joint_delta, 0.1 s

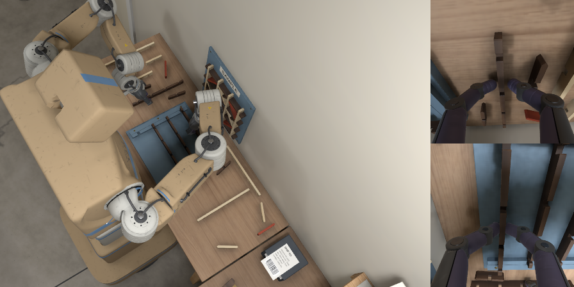R joints 83 -10 -105 55 -69 6 -22, 406 -8 913, -4 11 -99, -100 3 4, 2, tips 0 -9 145, 0 9 146. L joints 78 33 -115 123 -66 -46 84, 326 227 881, 34 -1 -94, 5 100 0, 15, tips 0 16 146, 0 -15 146. Torso joints 600. Base. Camera -25 -498 2444, 28 25 -93, 83 -55 10

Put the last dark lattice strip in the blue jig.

R492497495492507498496498t500519490i500472483 L500500500500500500500501t500499500i500500500 B500500500
